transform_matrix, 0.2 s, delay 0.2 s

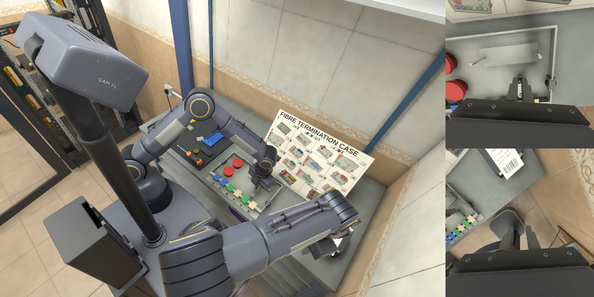R 241 -400 251, 0 0 -100, -50 -86 0, 26. L 416 -140 45, -1 1 -100, -16 -99 -1, 7. Base. Camera -74 -364 902, 48 44 -76, 69 -72 2
right matrix: 0.865 -0.502 0.001 0.241 -0.502 -0.865 0.000 -0.400 0.001 0.000 -1.000 0.251; gripper: 0.026
left matrix: 0.987 -0.160 -0.006 0.416 -0.160 -0.987 0.007 -0.140 -0.007 -0.005 -1.000 0.045; gripper: 0.007
base: 0.000 0.000 0.000

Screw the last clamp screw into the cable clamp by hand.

right matrix: 0.865 -0.502 0.001 0.242 -0.502 -0.865 -0.002 -0.400 0.002 0.001 -1.000 0.251
left matrix: 0.518 -0.855 -0.006 0.416 -0.855 -0.518 0.006 -0.141 -0.008 0.002 -1.000 0.044; gripper: 0.000
